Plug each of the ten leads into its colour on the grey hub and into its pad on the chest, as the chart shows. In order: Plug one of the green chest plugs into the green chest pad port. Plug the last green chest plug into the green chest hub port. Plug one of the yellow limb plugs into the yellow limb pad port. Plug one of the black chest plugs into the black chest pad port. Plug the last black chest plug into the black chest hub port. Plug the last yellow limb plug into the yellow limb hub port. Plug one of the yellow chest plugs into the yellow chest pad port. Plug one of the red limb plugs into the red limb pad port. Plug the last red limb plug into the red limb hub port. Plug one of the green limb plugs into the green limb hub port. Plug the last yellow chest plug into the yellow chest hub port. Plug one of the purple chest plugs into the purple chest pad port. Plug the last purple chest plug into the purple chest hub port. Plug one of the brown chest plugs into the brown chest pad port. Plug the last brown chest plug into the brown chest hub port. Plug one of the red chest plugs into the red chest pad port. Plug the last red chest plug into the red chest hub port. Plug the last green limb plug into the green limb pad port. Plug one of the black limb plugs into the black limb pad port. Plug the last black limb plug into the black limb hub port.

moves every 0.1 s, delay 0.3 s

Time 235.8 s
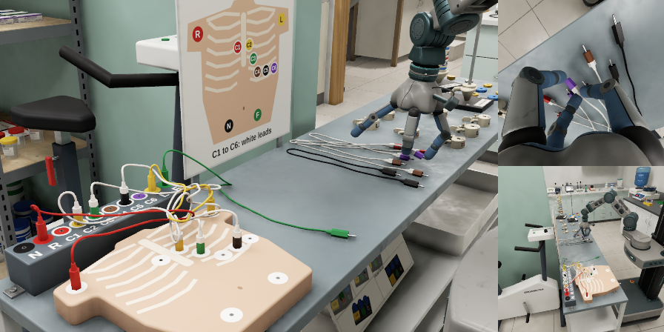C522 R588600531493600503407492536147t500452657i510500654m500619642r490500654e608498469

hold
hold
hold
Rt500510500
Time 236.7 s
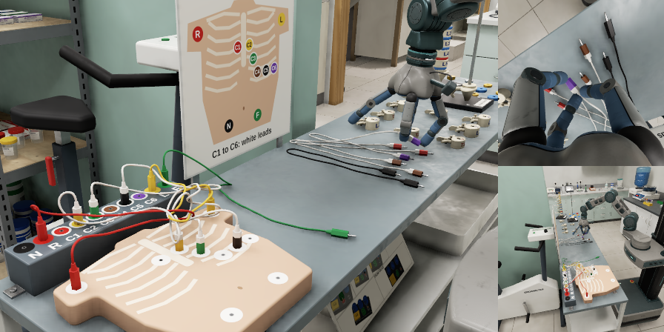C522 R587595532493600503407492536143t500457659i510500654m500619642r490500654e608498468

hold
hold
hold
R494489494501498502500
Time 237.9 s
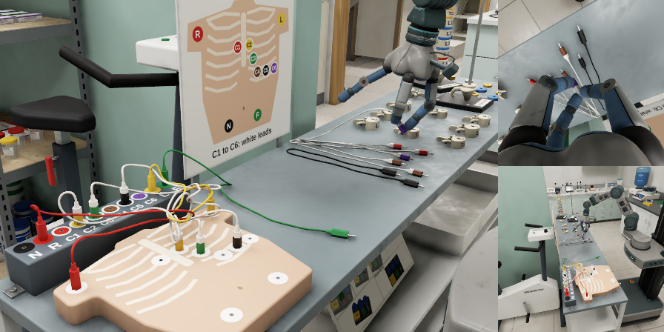C522 R575579519481598507406480528129t500470662i510500654m500619642r490500654e611485451

R466491460501495509500
R465495460501495509500
R465497460501495509500
R465498460501495508500
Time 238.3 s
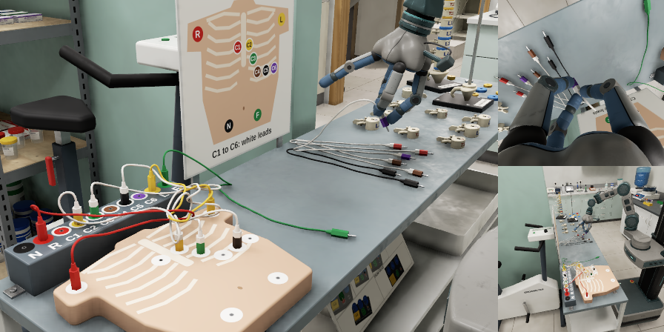C522 R561572502468595507408468520129t500470662i510500654m500619642r490500654e613480440

R465498460500494508500
R465498460500494509500e503499488
R465498460500495509500
R466497460501495509500
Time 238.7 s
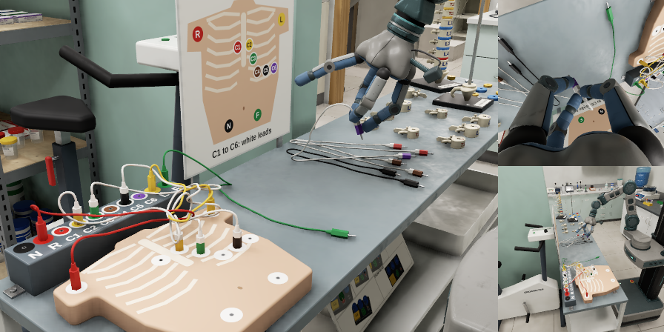C522 R546571485457590506411456513129t500470662i510500654m500619642r490500654e613478432

R465497460500495508500
R465498460500495508500
R465498461500495508500
R465498461500495508500
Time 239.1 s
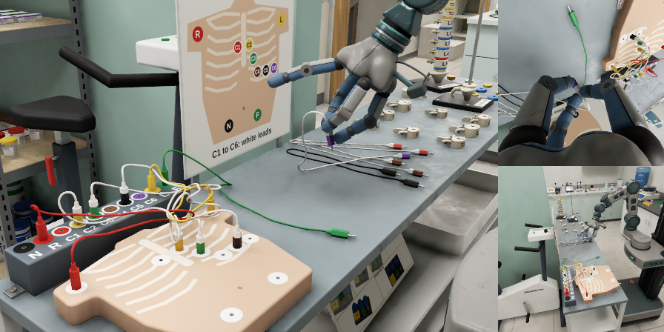C522 R531569468445584503416445506129t500470662i510500654m500619642r490500654e614478427

R465498461500495508500
R466502461500495509500
R468507463499495509500
R474515471499496506500
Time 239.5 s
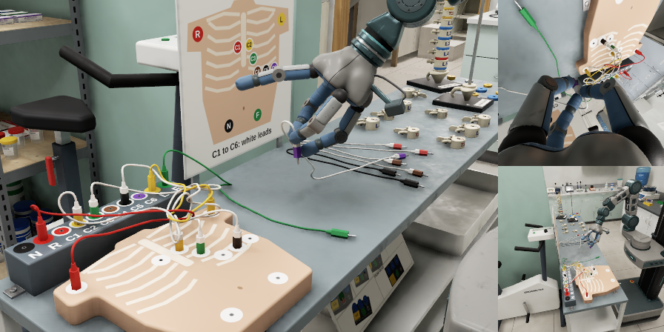C522 R518569453437578499422437501129t500470662i510500654m500619642r490500654e611477426

R482523480500497504500e474506507
R490529487
R495531494
R498530498
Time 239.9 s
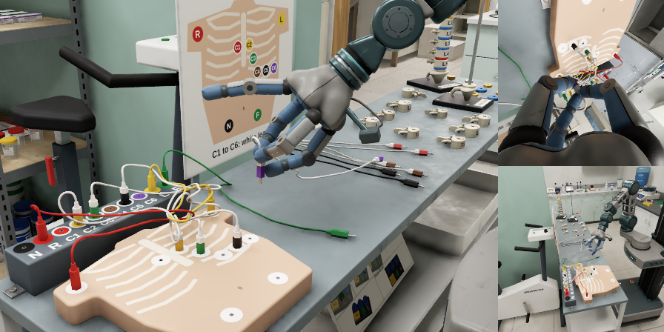C522 R504573437429570494430429496129t500470662i510500654m500619642r490500654e600479429

R500526500
R501516500
hold
hold
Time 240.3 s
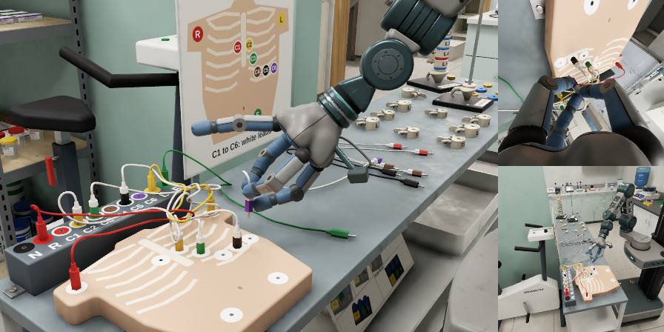C522 R502584434428569494431428495129t500470662i510500654m500619642r490500654e591481431

hold
hold
hold
R501504500500500499500
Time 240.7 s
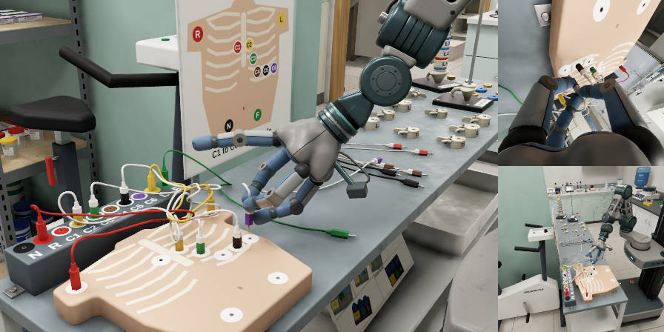C522 R502588434428569494431428495129t500470662i510500654m500619642r490500654e587483432

R501509500499500498500
R501510500499500498500
R500508500e498505501
R500506500e499505501
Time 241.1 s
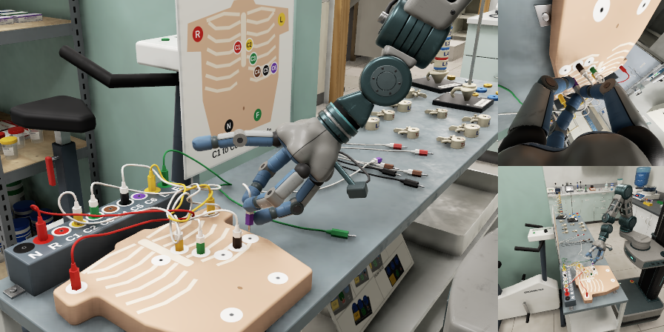C522 R502589434429570493430428495129t500470662i510500654m500619642r490500654e585483433

R500505500
R500504500
hold
hold
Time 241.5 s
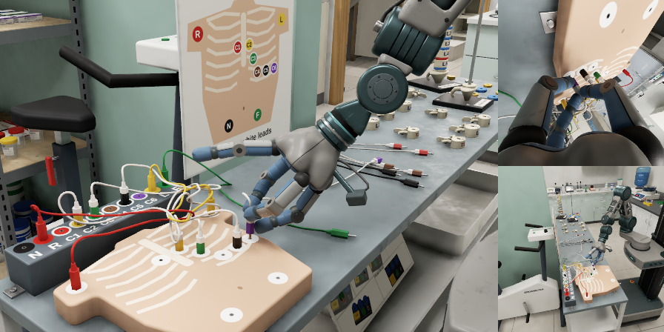C522 R502592434430571493429429496129t500471662i510500654m500619642r490500654e584485433

hold
hold
R499500500501499494500
R498500500501499487500
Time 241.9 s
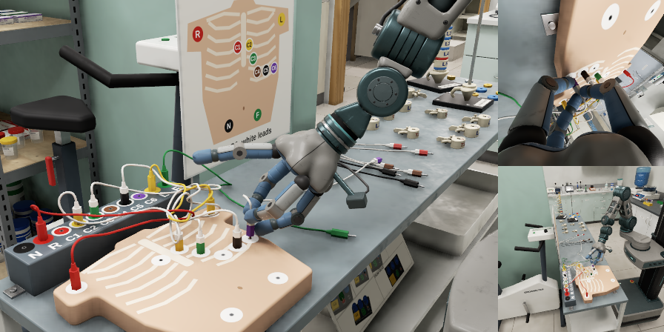C522 R502593434430571493429429496129t500471662i510500653m500619642r490500654e583485433

R497500500501500480500
R498500500502500476500t500502500
R498501500502500475500
R498502500502500478500
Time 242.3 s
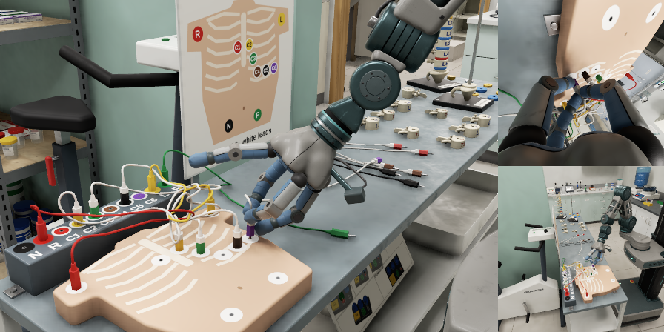C522 R502593434439579493421439494128t500472662i510500653m500619642r490500654e583483432

R498505500501500485500
R499509499500500492500
R499513500
R500515500
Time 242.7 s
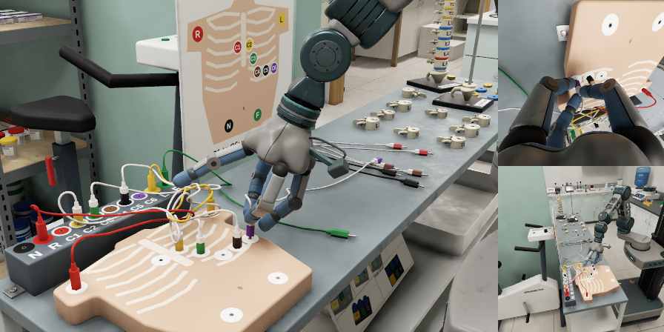C522 R502593434467594496406467493126t500473662i510500653m500619642r490500654e575483430

R501514500
R503509501i495500498
R503504501r507500497
R503499501
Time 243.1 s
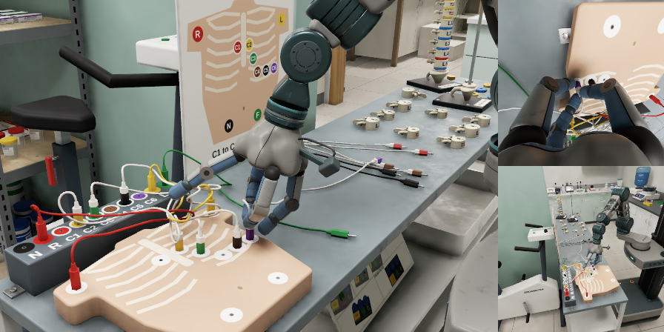C522 R501596434470595496405470493126t500473662i509500652m500619642r490500653e573484431

R503499500i494500497
Ri493500496r507500496
hold
hold
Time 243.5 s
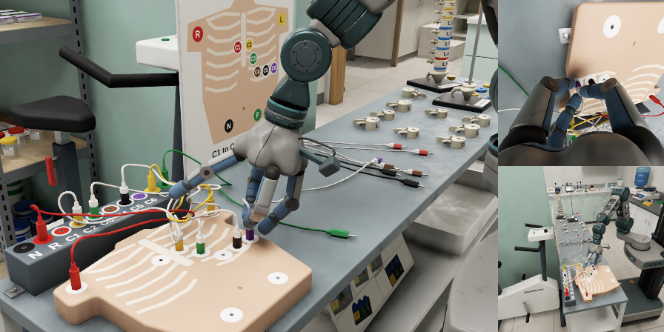C522 R501595434471596496405471493126t500473662i511500653m500619642r490500654e573484431

Rt500500497i504500499r496500499
Rt500491498i506500500r494500500
Rt500492497i506500500r494500500
Rt500491497i506500499r494500499
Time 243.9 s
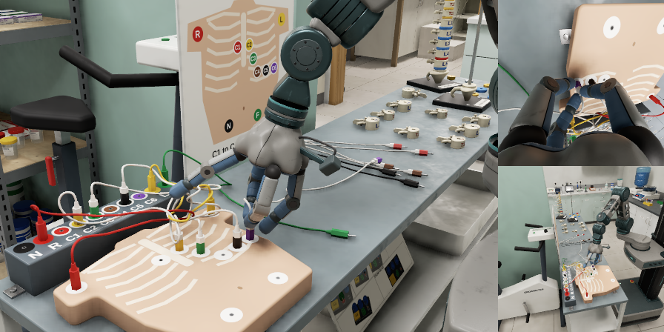C522 R502595434471596496405471493126t500473662i511500653m500619642r490500654e573484431

Rt500489498i504500502r495500502
Rt500487499i501500503r498500503
Ri497500501r502500502
Ri497500502r502500502
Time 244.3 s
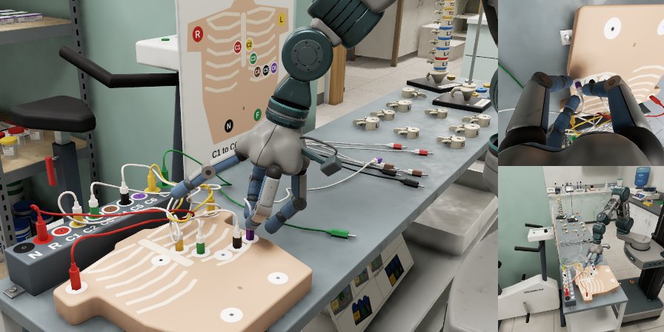C522 R502595434471596496405471493135t500465658i517500652m500619642r483500653e574484431

Ri499500502r500500502
hold
Ri502500502
hold
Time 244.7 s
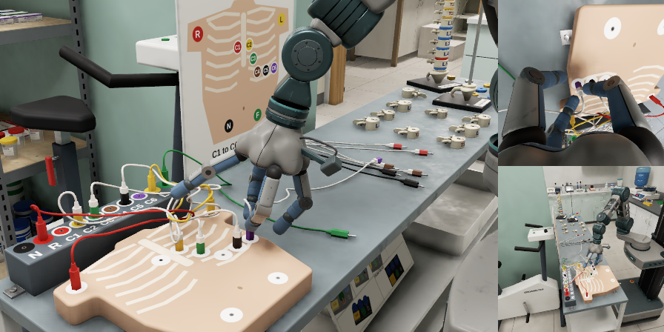C522 R502595434471596496405471493147t500453658i516500656m500619642r482500657e574484431

R500498500
R500486500
R500473500
R501463501
R502459504
R510464514500497499500
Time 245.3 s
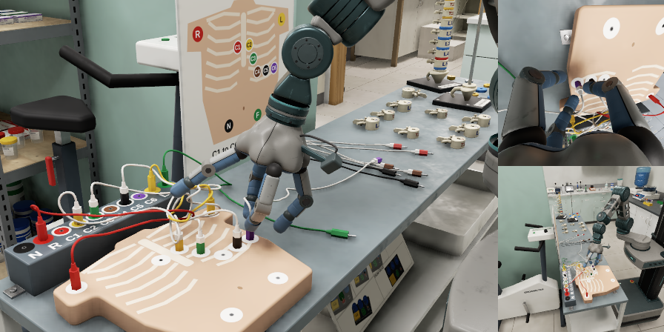C522 R502591434471596496405471493147t500453658i518500657m500619642r482500658e577482430

R519473525501494498500
R526485536501493497500
R530495541500492497500
R532500543500491497500
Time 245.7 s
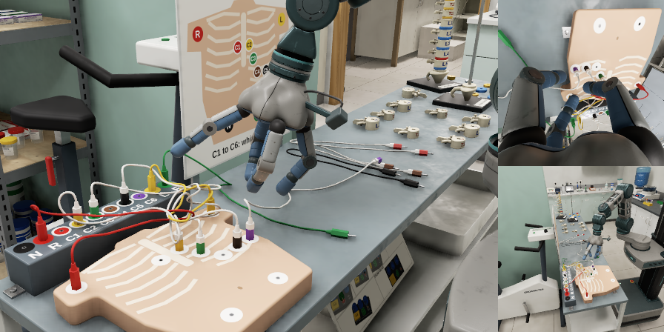C522 R505576438472596495405471490147t500453658i518500657m500619642r482500658e588480430

R533500544501492497500
R532500544501492497500e510503514
R532501543501492497500e509504516
R533501543501492497500
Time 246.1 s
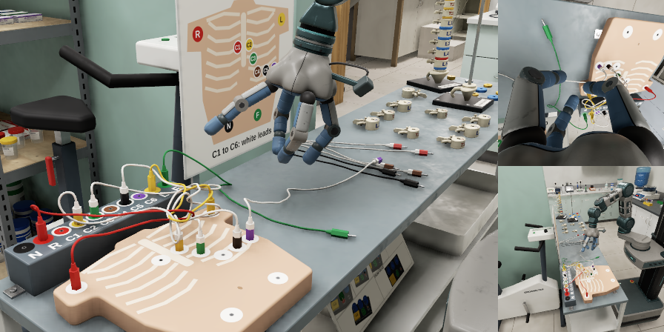C522 R517573455476597493406475478147t500453658i518500657m500619642r482500658e593480434

R532500543502492497500
R531500543502492497500
R532500543502492497500
R532500543502492497500
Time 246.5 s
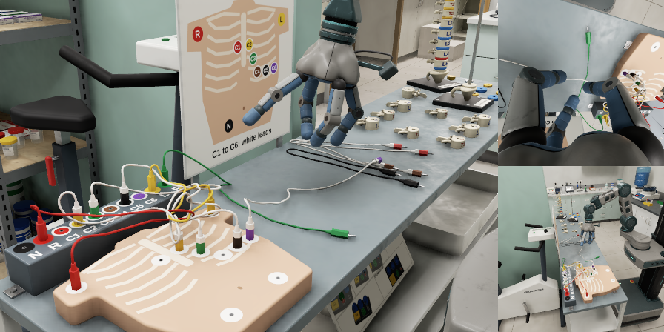C522 R531573474481598492408479467147t500453658i518500657m500619642r482500658e596482440

R532500543502492497500
R532500543502492497500
R532500543502492497500
R532500543502492497500
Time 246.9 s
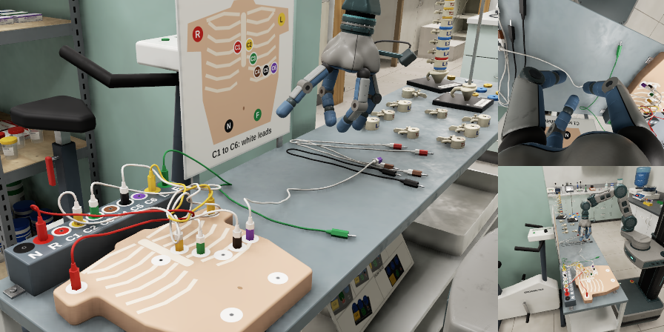C522 R545573492486599492412484455147t500453658i518500657m500619642r482500658e598485448

R532500543502492498500
R532503543503491498500e507517524
R530508540503491497500
R523517530502494498500
